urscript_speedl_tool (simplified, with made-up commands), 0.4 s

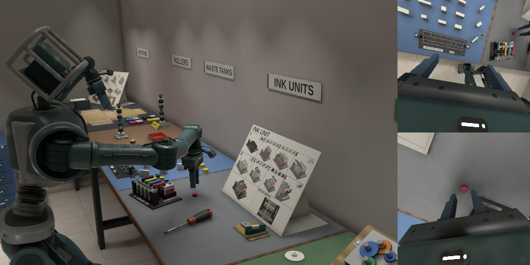R -41 645 1589, 0 100 0, -29 0 -96, 34. L -426 384 1885, 36 93 -1, 37 -16 -91, 110. Base. Camera 703, -1 27 96, 100 4 0

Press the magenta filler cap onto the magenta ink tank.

right: speedl(in_tool([-0.002, 0.000, 0.068, 0.00, 0.00, 0.00]), a=5)
right: rq_move(177)
left: speedl(in_tool([0.000, 0.000, 0.000, 0.00, 0.00, 0.00]), a=5)
left: rq_move(0)
set_base([0.000, 0.000, 0.000])
